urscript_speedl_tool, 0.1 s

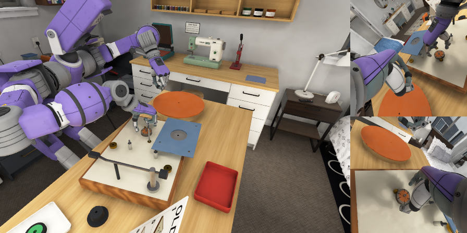R -106 468 606, 0 100 0, 87 0 50, 43, tips 15 7 124, 15 86 125, 6 44 75, -10 40 67. L -61 371 769, 1 100 0, -64 1 77, 5, tips 17 -32 107, 18 -59 108, 6 -45 63, -10 -42 56. Base. Camera 1423, 2 56 83, 100 -3 0

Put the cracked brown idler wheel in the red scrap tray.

speedl(in_tool([-0.002, 0.000, 0.067, 0.00, 0.00, 0.00]), a=5) # right
rq_move(141) # right
set_thumb([0.000, 0.000, 0.000]) # right
set_index([0.000, 0.000, 0.000]) # right
set_middle([0.000, 0.000, 0.000]) # right
set_ring([0.000, 0.000, 0.000]) # right
speedl(in_tool([0.000, 0.000, 0.000, 0.00, 0.00, 0.00]), a=5) # left
rq_move(255) # left
set_thumb([0.000, 0.000, 0.000]) # left
set_index([0.000, 0.000, 0.000]) # left
set_middle([0.000, 0.000, 0.000]) # left
set_ring([0.000, 0.000, 0.000]) # left
set_base([0.000, 0.000, 0.00])
